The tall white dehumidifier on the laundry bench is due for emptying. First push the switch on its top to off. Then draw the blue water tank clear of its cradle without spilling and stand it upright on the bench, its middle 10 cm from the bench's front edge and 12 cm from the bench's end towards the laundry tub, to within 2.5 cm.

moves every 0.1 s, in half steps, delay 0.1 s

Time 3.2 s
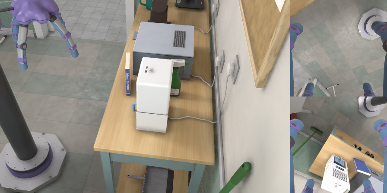C545 R417634449500600500535500594195t500390679i609500679m500609679r391500679 L376690677500600500516500401195t500610679i610500679m500390679r390500679

hold
Ri503500499r497500499
Ri513500494r487500494
Ri523500489r477500489
Ri526500486r474500486
Ri522500486r478500486
Ri515500488r485500488
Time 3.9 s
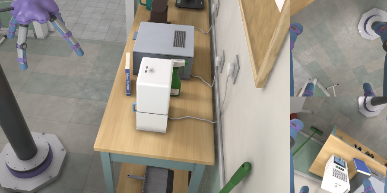C545 R417634449500600500535500594195t500390679i637500665m500609679r363500665 L376690677500600500516500401195t500610679i610500679m500390679r390500679

Ri509500492r491500492
hold
Rt500501500m500499500
R506502502503498499500t500512500m500488500
R513506504503494497500
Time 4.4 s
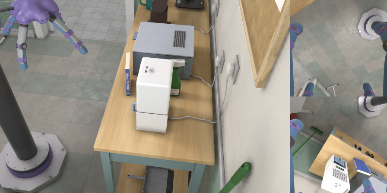C545 R417634449500600500535500594195t500391679i645500658m500608679r355500658 L376690677500600500516500401195t500610679i610500679m500390679r390500679

R525512508508486494500t500511500m500489500
R534516513511480491500t500506499m500491499
R543522516516476488500t500505500m500496500
R550524520519476485500t500505500m500496500
R556524522520474481500t500498501i500500501m500494501r500500501
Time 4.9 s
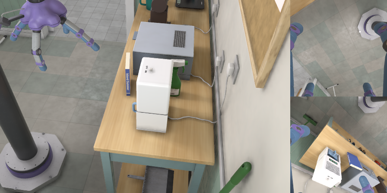C545 R425638452506599511519488597166t500407679i645500657m500592679r355500657 L376690677500600500516500401195t500610679i610500679m500390679r390500679

R556522524521474479500t500508502i497500503m500479501r503500503
R556520524519476479500t500502500i500500501m500499500r500500501
R556520524520478477500t500510500i497500502m500490500r503500502
R554520523522478477500t500498499i502500498m500510499r498500498
R552520522522478476500t500498499
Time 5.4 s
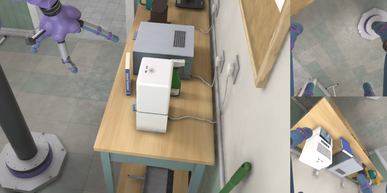C545 R442644460520592533491468594147t500414680i644500659m500581680r356500659 L376690677500600500516500401195t500610679i610500679m500390679r390500679

R550518522522480476500
R545516522523480474500
R542516521523482474500
R540516521525482474500
R536516520525484474500
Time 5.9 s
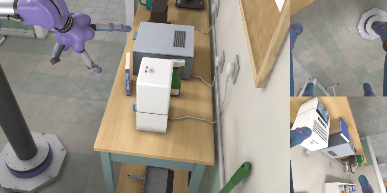C545 R454648467530578555466455582159t500410679i646500657m500589679r354500657 L376690677500600500516500401195t500610679i610500679m500390679r390500679

R532516518525486474500
R526516517525488472500
R523516513525488472500
R520516510523490472500
R518516510523490472500
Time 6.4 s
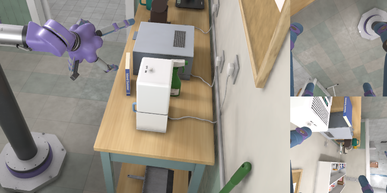C545 R461651471537558572447449568159t500410679i646500657m500589679r354500657 L376690677500600500516500401195t500610679i610500679m500390679r390500679

R512516510525492472500
R510518507526496470500
R507518504524498470500
R505516504524500470500
R503518503523504472500
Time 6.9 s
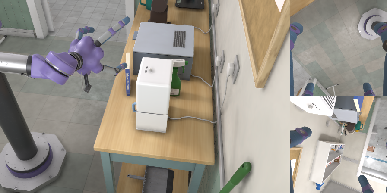C545 R464654474546527585429453553159t500410679i646500657m500589679r354500657 L376690677500600500516500401195t500610679i610500679m500390679r390500679

R502520501523506472500
R502520501522508471500
R503522503520512471500
R505522506520516471500
R504524508519520472500
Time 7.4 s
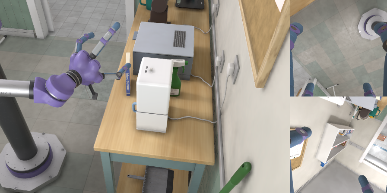C545 R465659474556497583422464552159t500410679i646500657m500589679r354500657 L376690677500600500516500401195t500610679i610500679m500390679r390500679

R507526513516524476500
R511524518513528477500
R516524524510530480500
R518522531508532488500
R521516534504532493500
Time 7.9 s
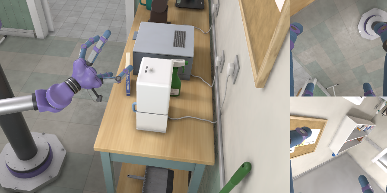C545 R469664479572476565431472566159t500410679i646500657m500589679r354500657 L376690677500600500516500401195t500610679i610500679m500390679r390500679

R523512534501530496500
R526506531500530500500
R527504529497528503500
R525500527496526507500
R526498523495526509500
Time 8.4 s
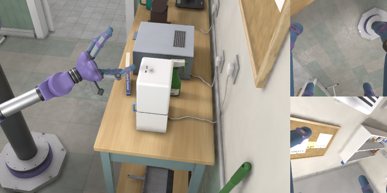C545 R475666486585476547448473581159t500410679i646500657m500589679r354500657 L376690677500600500516500401195t500610679i610500679m500390679r390500679

R525496520493526510500
R524496516490526512500
R522496511490524513500
R520496508489522515500
R519496506488522519500
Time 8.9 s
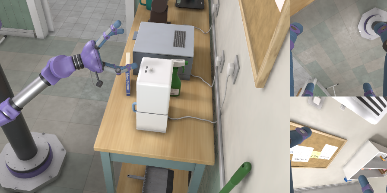C545 R481665489595488528470476592159t500410679i646500657m500589679r354500657 L376690677500600500516500401195t500610679i610500679m500390679r390500679

R518498503485520521500
R515500500483518522500
R513502498480516525500
R514502496477514526500
R514504496475510526500
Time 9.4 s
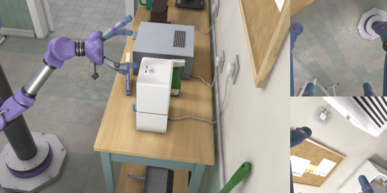C545 R485665489599510513489487599159t500410679i646500657m500589679r354500657 L376690677500600500516500401195t500610679i610500679m500390679r390500679

R513504493473506525500
R511504493471502527500
R508502494469498526500
R508502494469494524500
R509502492472492523500
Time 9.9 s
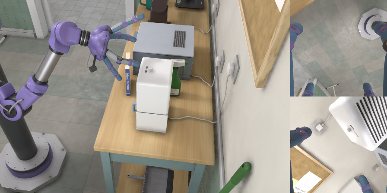C545 R488667488594534505491511599159t500410679i646500657m500589679r354500657 L376690677500600500516500401195t500610679i610500679m500390679r390500679

R509500492473488521500
R509498492471486520500
R509496492471484518500
R507496492474484517500
R505494491478484516500
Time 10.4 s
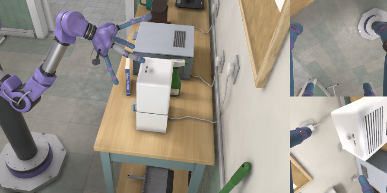C545 R490667486586551505475533591159t500410679i646500657m500589679r354500657 L376690677500600500516500401195t500610679i610500679m500390679r390500679

R504494493482486511500
R503496497487490508500
hold
R500498500497498501500
hold
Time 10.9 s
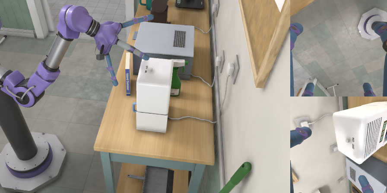C545 R491667485581559506464542583159t500410679i646500657m500589679r354500657 L376690677500600500516500401195t500610679i610500679m500390679r390500679

hold
R500502500t500502500
R503506503503502499500t500515500m500489500
R506514508507506498500
R511526520511512497500t500510500m500489500
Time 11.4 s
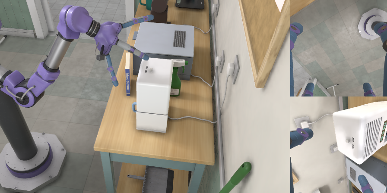C545 R491668485581558506465540585140t500422679i646500657m500582679r354500657 L376690677500600500516500401195t500610679i610500679m500390679r390500679

R514538528514516496500m500489500
R519546533518518495500t500501500m500489500
R520550536521520494500t500503500m500488500
R520550536519520493500t500507500m500488500
R522546532517518493500t500511500m500490500
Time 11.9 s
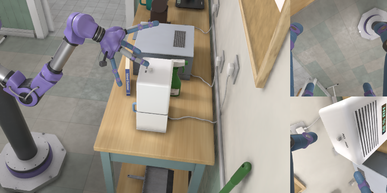C545 R495678492584555502480528594122t500426679i646500657m500568679r354500657 L376690677500600500516500401195t500610679i610500679m500390679r390500679

R524544522512514495500t500511500m500495500
R527542513507508498500t500502499i500500501m500496499r500500501
R525534506503504499500t500509498i495500504m501483496r505500504
R518524502t500517496i493500506m501471492r507500506
R509512499t500521496i490500509m501468491r510500509
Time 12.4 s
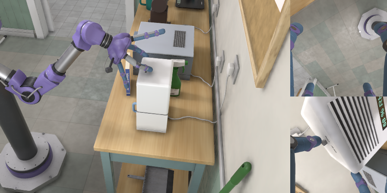C545 R502688497585552499489521597099t500438678i643500660m499557678r357500660 L376690677500600500516500401195t500610679i610500679m500390679r390500679

R506506495500500500500t500509499i491500506m501481496r509500506
Rt500506500i493500505m502490499r507500505
Rt500504500i493500504m502494500r507500504
Rt500503500i492500505m502497501r508500505
Rt500502500i496500502m502499501r503500502
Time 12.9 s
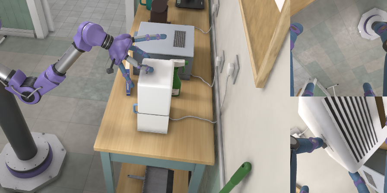C545 R503689497586552499489521597090t500441678i628500671m499551678r372500671 L376690677500600500516500401195t500610679i610500679m500390679r390500679

Rt500501500m502500500r501500500
R500502500t500501500i503500498r497500498
Rt500499500i506500496m501500500r494500496
Ri508500494m501500500r492500494
Ri509500494r492500494
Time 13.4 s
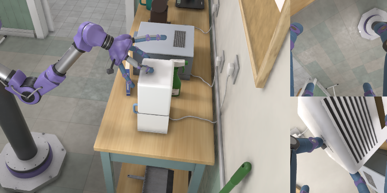C545 R503689497585552499489521597093t500440679i629500670m500553678r370500670 L376690677500600500516500401195t500610679i610500679m500390679r390500679

Rt500497501i505500497m500503501r496500497
Rt500486504i496500503m500517504r504500503
Rt500468504i483500509m500531504r516500509
Rt500459500i477500512m500547500r523500512
Rt500468497i480500509r520500509
